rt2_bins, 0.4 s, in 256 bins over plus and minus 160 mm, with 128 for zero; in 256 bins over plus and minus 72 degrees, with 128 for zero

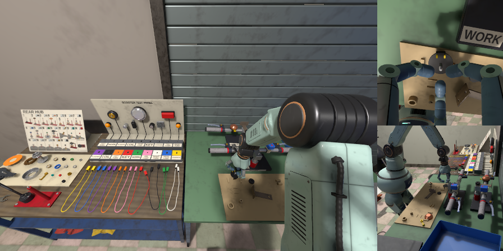R 438 -77 71, 0 0 -100, -38 -93 0, 21, tips 0 -19 133, 16 9 132, -15 9 132. Base. Camera 57 208 740, 77 -2 -64, -3 -100 0

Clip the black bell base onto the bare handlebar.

0 127 127 110 128 128 130 217 128 128 128 128 128 128 128 128 128 128 128 128
